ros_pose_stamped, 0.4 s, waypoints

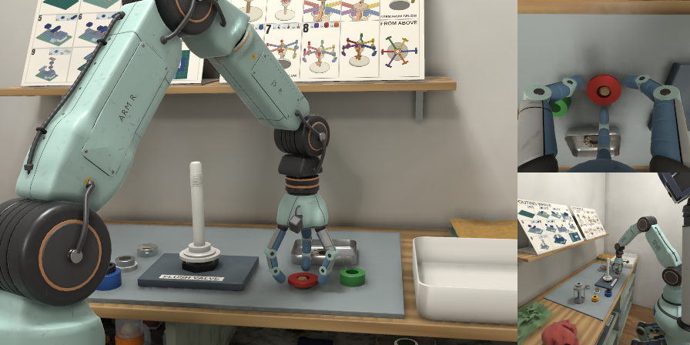R 428 -201 37, 0 1 -100, 41 91 0, 69, tips 0 -42 146, 36 22 147, -37 22 146. Base. Camera -663 -463 450, 94 29 -20, 29 -96 -3
pose: {position: {x: 0.4279, y: -0.2014, z: 0.0374}, orientation: {x: -0.207, y: -0.978, z: -0.002, w: 0.001}}
gripper: {position: 0.0688}
thumb: {thumb_x: 0.0000, thumb_y: -0.0423, thumb_z: 0.1464}
index: {index_x: 0.0364, index_y: 0.0215, index_z: 0.1465}
middle: {middle_x: -0.0367, middle_y: 0.0216, middle_z: 0.1462}
base: {forward: 0.0000, left: 0.0000, turn_left: 0.000}

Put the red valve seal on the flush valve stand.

pose: {position: {x: 0.4280, y: -0.2015, z: 0.0289}, orientation: {x: -0.207, y: -0.978, z: -0.002, w: 0.000}}
gripper: {position: 0.0682}
thumb: {thumb_x: 0.0000, thumb_y: -0.0402, thumb_z: 0.1464}
index: {index_x: 0.0349, index_y: 0.0203, index_z: 0.1465}
middle: {middle_x: -0.0352, middle_y: 0.0203, middle_z: 0.1462}
base: {forward: 0.0001, left: 0.0005, turn_left: 0.000}
